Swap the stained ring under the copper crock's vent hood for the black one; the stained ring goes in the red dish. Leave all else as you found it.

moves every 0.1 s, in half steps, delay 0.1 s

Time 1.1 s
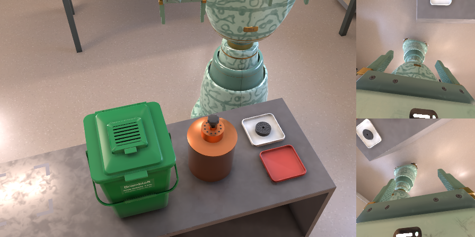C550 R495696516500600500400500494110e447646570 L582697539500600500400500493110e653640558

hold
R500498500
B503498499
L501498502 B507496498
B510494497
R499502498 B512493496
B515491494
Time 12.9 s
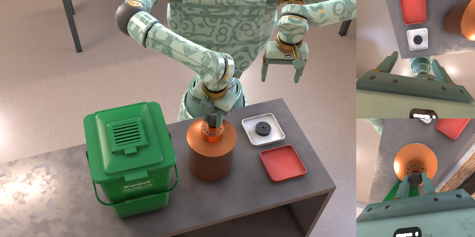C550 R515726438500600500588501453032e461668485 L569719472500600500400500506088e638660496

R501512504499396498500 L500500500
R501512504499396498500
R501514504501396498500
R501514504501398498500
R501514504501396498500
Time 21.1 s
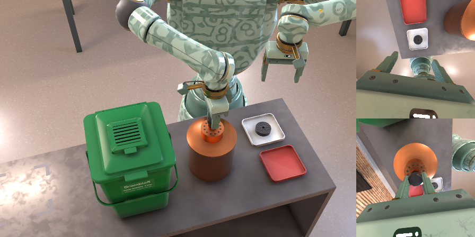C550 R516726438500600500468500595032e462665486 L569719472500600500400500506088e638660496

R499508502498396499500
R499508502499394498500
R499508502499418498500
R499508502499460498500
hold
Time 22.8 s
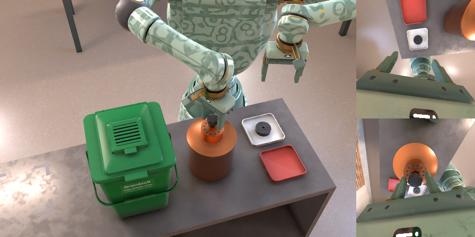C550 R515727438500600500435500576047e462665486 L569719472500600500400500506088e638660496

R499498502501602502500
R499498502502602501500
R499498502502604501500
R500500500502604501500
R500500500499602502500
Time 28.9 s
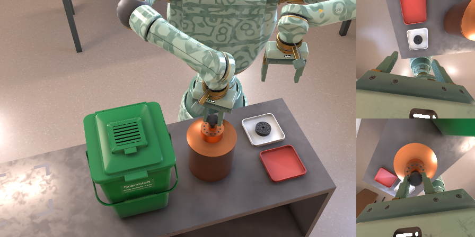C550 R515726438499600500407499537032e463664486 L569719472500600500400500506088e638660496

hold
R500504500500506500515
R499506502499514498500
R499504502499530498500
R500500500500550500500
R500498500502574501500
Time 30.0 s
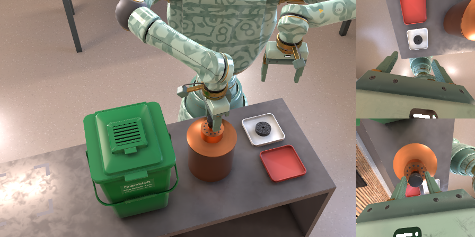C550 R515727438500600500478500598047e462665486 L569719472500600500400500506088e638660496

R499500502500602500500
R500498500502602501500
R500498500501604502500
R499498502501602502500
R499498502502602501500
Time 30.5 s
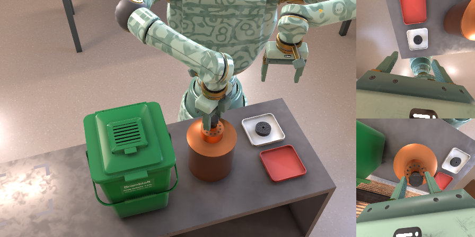C550 R515727438500600500569500573047e462665485 L569719472500600500400500506088e638660496

R500498500502602501500
R500498500499602502500
R501498502499604502500
R499498502502602501500
R499498502502602501500
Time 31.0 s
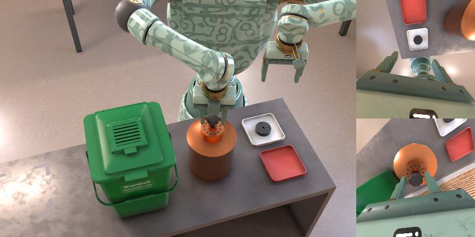C550 R515726438500600500599500483047e461666485 L569719472500600500400500506088e638660496

R500498500502602501500
R500500500502602501500
R499500502501602502500
R499498502501602502500
R499498502502602501500
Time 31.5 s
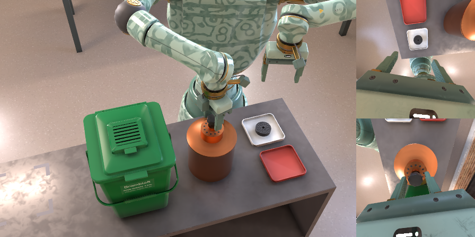C550 R515726438500600500541500409047e461668485 L569719472500600500400500506088e638660496

R500498500502602501500
R500498500501602502500e496514499
R499498502501596502500
R499500502500560500500
R499498502500520500500
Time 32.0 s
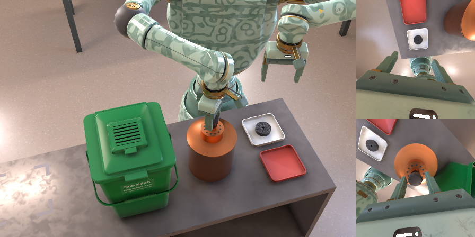C550 R515726438500600500450500413047e460670484 L569719472500600500400500506088e638660496

hold
R500498500500500500500
R500500500500500500475
R500500500500496500500
R499500502500490500500
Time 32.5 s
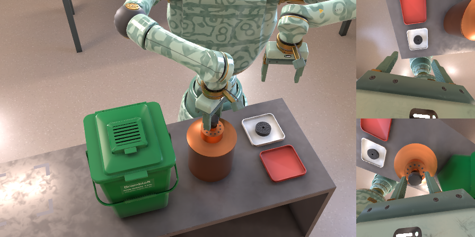C550 R515726438500600500442500419036e460670484 L569719472500600500400500506088e638660496

R498500499498474499500
R498504499498456499500
R498506499498432499500
R498506499498408499500
R498508499498396499500
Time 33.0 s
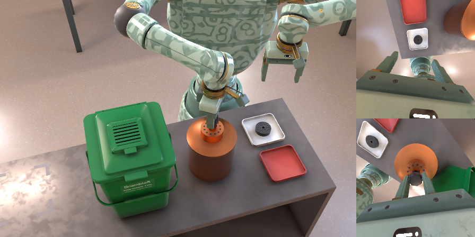C550 R515726438500600500473500404032e460670484 L569719472500600500400500506088e638660496

R498508499498396499500
R498508499498394499500
R500508500496394499500
R500508500497396497500
R500506500497396497500
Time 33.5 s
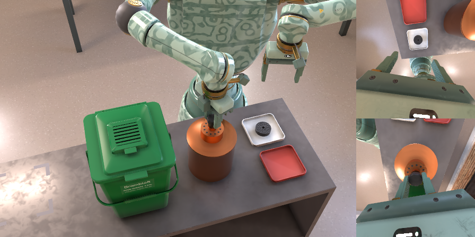C550 R515726438499600501565501424032e461668485 L569719472500600500400500506088e638660496

R500506500497394497500
R500506500497394497500
R500508500499394498500
R500508500499394496500
R499506502499396496500
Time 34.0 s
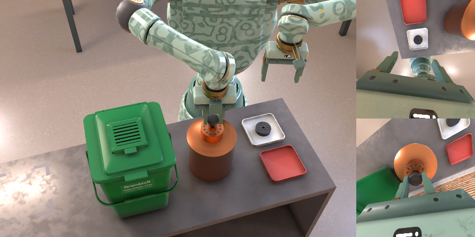C550 R515726438499600500599501512032e462666485 L569719472500600500400500506088e638660496

R499506502501394496500
R499508502501394498500
R499508502501394498500
R499508502501394498500
R499508502501394498500
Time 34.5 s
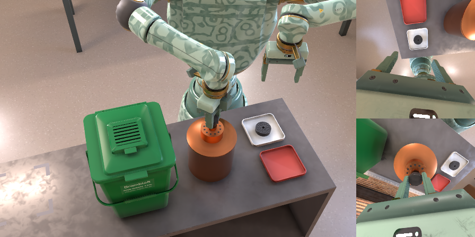C550 R516726438499600499545501589032e462665486 L569719472500600500400500506088e638660496

R499508502501396498500
R499508502501394498500
R499508502501394498500
R499508502498396499500
R499508502498394499500
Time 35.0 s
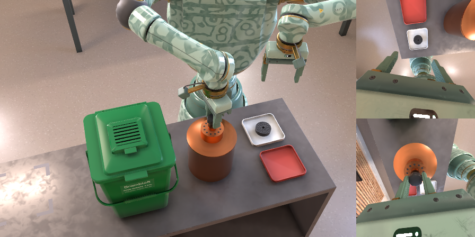C550 R516726438500600500450500587032e462664486 L569719472500600500400500506088e638660496

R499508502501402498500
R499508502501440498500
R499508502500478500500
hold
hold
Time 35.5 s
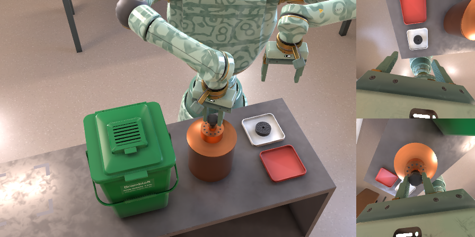C550 R515726438500600500407500537032e462664486 L569719472500600500400500506088e638660496

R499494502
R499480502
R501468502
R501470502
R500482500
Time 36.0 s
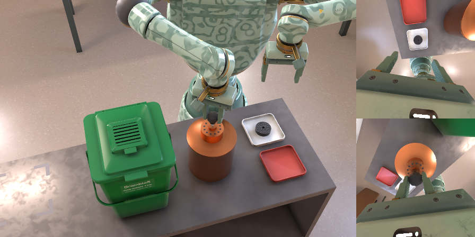C550 R515722439500600500407500537032e462662487 L569719472500600500400500506088e638660496

R500494500
hold
hold
R485500510
R465502522 L498498499
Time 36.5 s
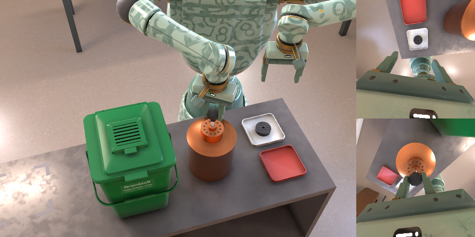C550 R516720438500600500407500537032e463661487 L569719472500600500400500506088e638660496

R444498530 L482498491
R429494539 L464496480
R419492544 L444496468
R414492549 L431494458
R412492551 L419492453
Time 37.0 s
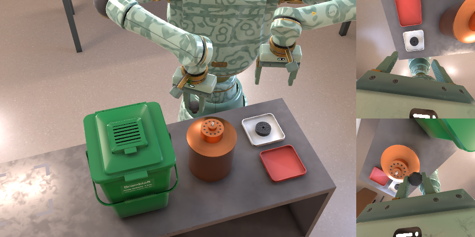C550 R500720447500600500407500537032e445658493 L562718467500600500400500506088e630658492

R410492550 L414492450
R410492550 L411492447
R412490550499500502500 L410492444
R414492549 L411494447
R419492546 L413494447
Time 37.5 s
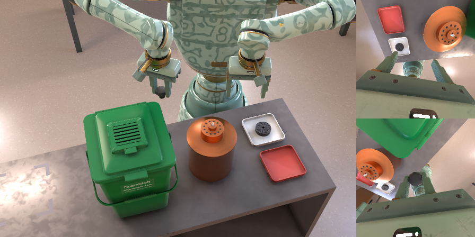C550 R476718461501600499407501537032e422657507 L539717453501600501400501506088e605658482

R431492539 L418496451
R444494532 L425502455
R458496526 L444512464
R470496519 L458520472
R485496510 L476520483
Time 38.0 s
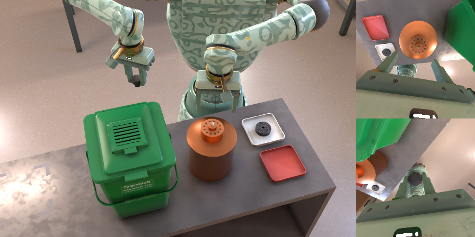C550 R459716471501600500407501537032e408660522 L518717441501600501400501507088e580663479

R495498503 L489518493
L499510498
hold
hold
L499500502
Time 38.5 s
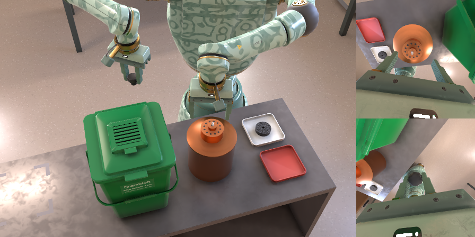C550 R457716472500600500407500537032e407660524 L515721438500600500400500507088e575666479

L501502502
L506516502
L511530499
L513544499
L510548501
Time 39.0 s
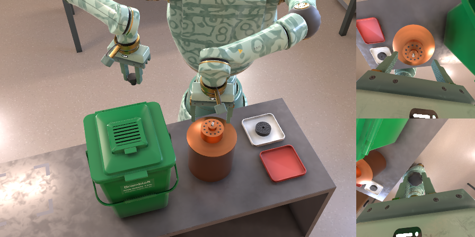C550 R457716472500600500407500537032e407660524 L516726438500600500400501507088e577668478

L506544502
L502536501499500502500
L500526500
L499518502
hold
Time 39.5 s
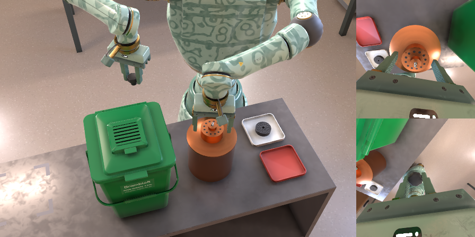C550 R457716472500600500407500537032e407660524 L517736438500600500400500507088e579674476

hold
hold
hold
L502500501500500500474
hold
hold
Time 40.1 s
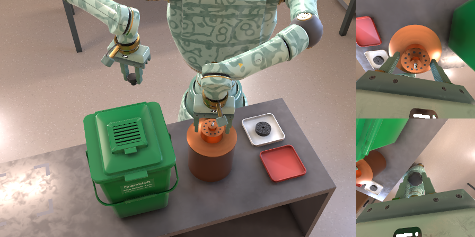C550 R457716472500600500407500537032e407660524 L517737438500600500400500507067e579675476

L499498502
L499494502
L500478500500500500494
L500458500
L499444502
L501434502
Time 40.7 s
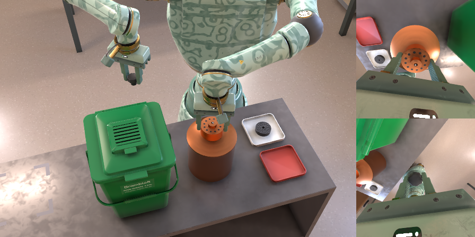C550 R457716472500600500407500537032e407660524 L517733438500600500400500507067e579672477

L503434505
L502440509
L505458526
L510476546
L518496569
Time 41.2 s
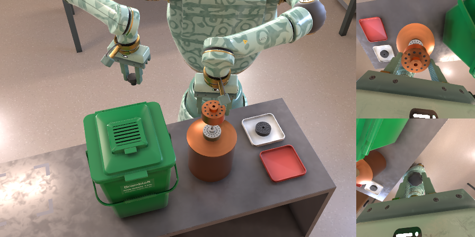C550 R457716472500600500407500537032e407660524 L518717441500600500400500507067e580663479

L521510589
L523518598
L525528600502500499500
L521546589
L517568573
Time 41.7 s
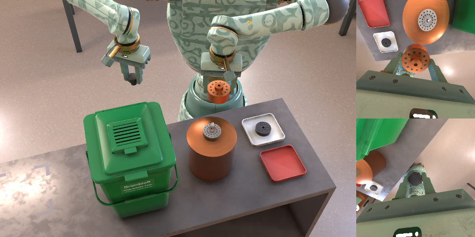C550 R457716472500600500407500537032e407660524 L523720463500600499400500507067e594657481

L510586546
L506598524502500501500
L501602511
L499604504
L499600502
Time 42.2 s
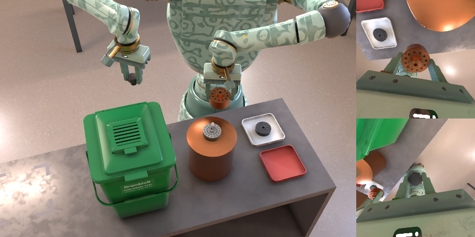C550 R457716472500600500407500537032e407660524 L525744474500600500400500507067e595668477

L499594502499500502500
L499584502
L500572500
L500558500
L500546500
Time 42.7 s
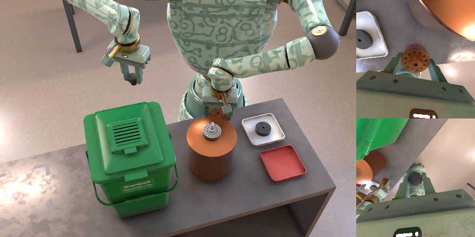C550 R457716472500600500407500537032e407660524 L525769475500600500400500507067e592685474

L499532502
L500520500
L500510500
hold
hold
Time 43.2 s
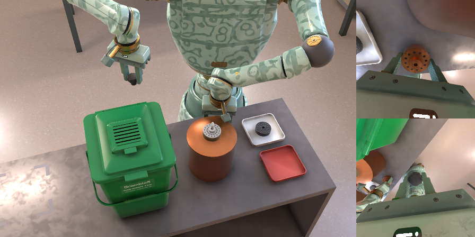C550 R457716472500600500407500537032e407660524 L525778474500600500400500507067e591691474

L502498501500500500517
hold
hold
L499500502
L499496502
L499480502
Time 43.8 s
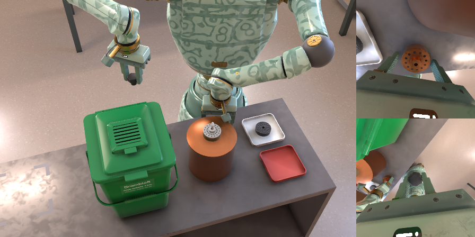C550 R457716472500600500407500537032e407660524 L525778475500600500400500507084e591691474

L500462500
L502446501
L502430501
L501416502
L501406502
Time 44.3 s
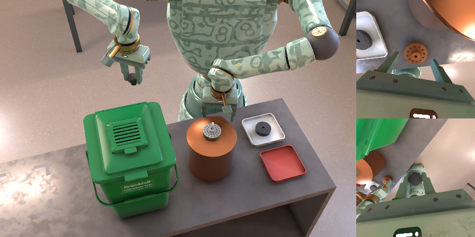C550 R457716472500600500407500537032e407660524 L525766474500600500400500507084e593682474

L500400500
L501400498
L499406489501500498500
L494410476
L490422454
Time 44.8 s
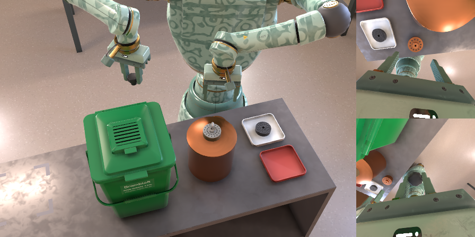C550 R457716472500600500407500537032e407660524 L525740473500600500400500506084e596665478

L485440432
L481458416
L479470409
L482478414
L484484421
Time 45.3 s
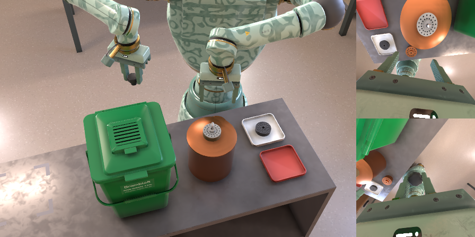C550 R457716472500600500407500537032e407660524 L521724455500600501400500507084e589661479

L487492434
L487500449
L492510469
L496516484
L500512494
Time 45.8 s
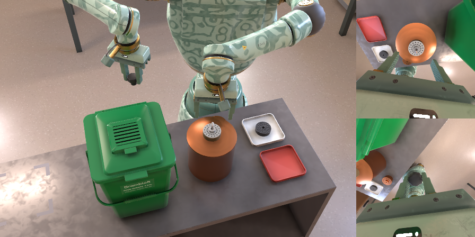C550 R457716472500600500407500537032e407660524 L518723439500600501400500507084e579666478

hold
hold
hold
L499516502500500500492
L500534500
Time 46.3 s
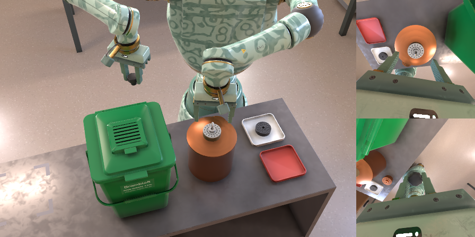C550 R457716472500600500407500537032e407660524 L518725438500600500400500507084e578667478

L500546500
L500550500
L499546502
L499536502
L502526501
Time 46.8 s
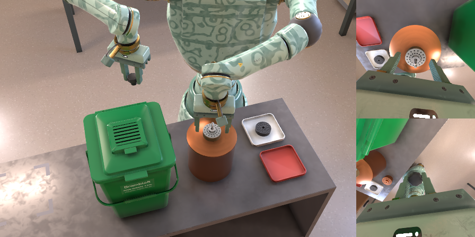C550 R457716472500600500407500537032e407660524 L517737438500600501400500507076e579674476

L502518501
hold
hold
hold
L499500502498500501471
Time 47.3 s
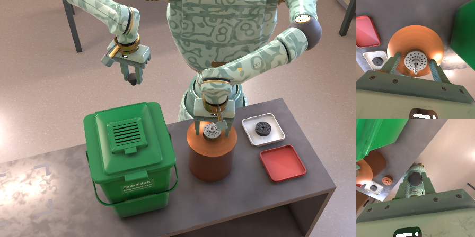C550 R457716472500600500407500537032e407660524 L518741438500600500400500507076e579676476

hold
L500498500500500500500
hold
L499488502
L499468502500500500493
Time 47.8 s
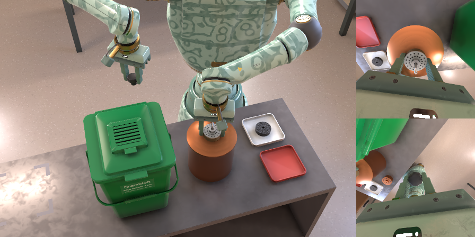C550 R457716472500600500407500537032e407660524 L518740438500600500400500507052e579676476

L501450502500500500504
L501440502
L502436501
L504434501
L514446502
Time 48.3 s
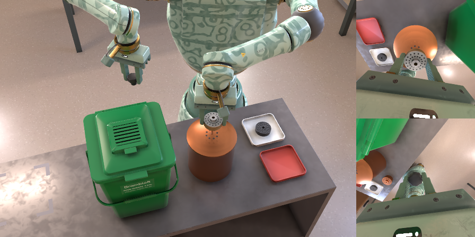C550 R457716472500600500407500537032e407660524 L518726438500600500400500507052e579669477

L535464501
L558484501
L579498501
L595506501
L601508501
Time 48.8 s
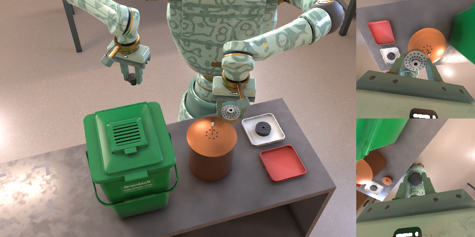C550 R457716472500600500407500537032e407660524 L532720438499600500400500507052e591664478

L605508502
L605508502
L603512501
L604518499
L596532499
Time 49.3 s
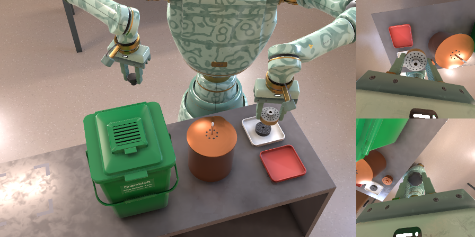C550 R457716472500600500407500537032e407660524 L561723438499600500400499507052e616666482

L577550500498500499500
L554572500
L531590500
L515596500
L504594499500500500500
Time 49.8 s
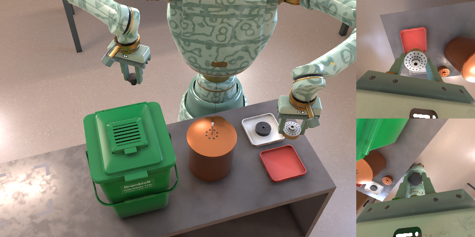C550 R457716472500600500407500537032e407660524 L577742438500600500400500507052e631677486

L500586500
L498576501
L498562499
L500552500
L499540502
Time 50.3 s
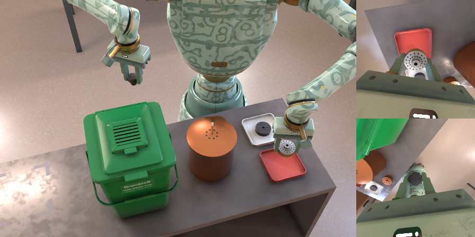C550 R457716472500600500407500537032e407660524 L577763438500600500400500507052e630689484

L499526502
L500514500
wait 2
L499498502
hold
L502510501
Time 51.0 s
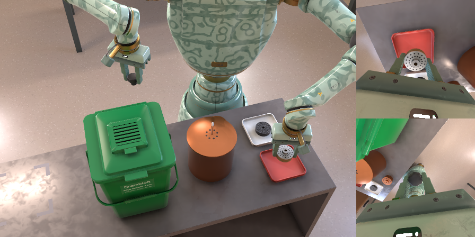C550 R457716472500600500407500537032e407660524 L577769438500600500400500507052e629693484

L504528501
L502540501
L502540499
L502534499
L502524501
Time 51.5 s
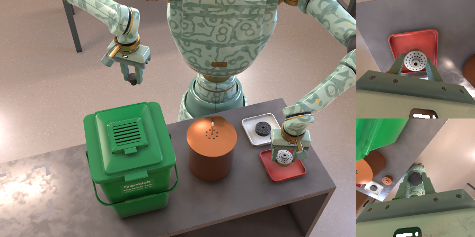C550 R457716472500600500407500537032e407660524 L578777438500600500400500507052e628697484

L499512502
L499504502
hold
hold
L500500500500500500520
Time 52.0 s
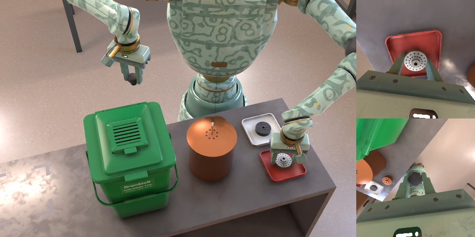C550 R457716472500600500407500537032e407660524 L578780438500600500400500507052e628700484

hold
hold
hold
L499488502
L499468502
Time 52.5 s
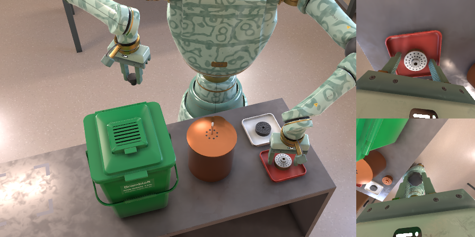C550 R457716472500600500407500537032e407660524 L578780438500600500400500507072e628700484

L501450502
L501438504e512460503
L495444517e512460503
L488460536
L480480559
